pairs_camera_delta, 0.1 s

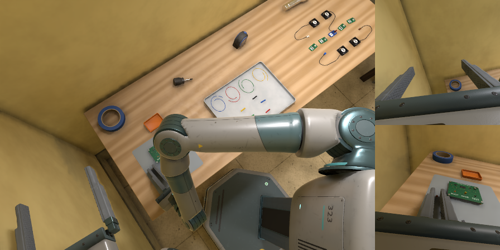R -142 182 961, -64 -53 56, 73 -65 21, 14. L -254 131 462, -50 -69 52, 86 -48 18, 128. Camera 997, 3 -29 -96

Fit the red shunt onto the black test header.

R: position x=-2 y=-3 z=-3 rotation rx=-11.0 ry=+10.0 rz=-3.3 | L: position x=+0 y=+0 z=+0 rotation rx=-0.1 ry=-0.1 rz=+0.0
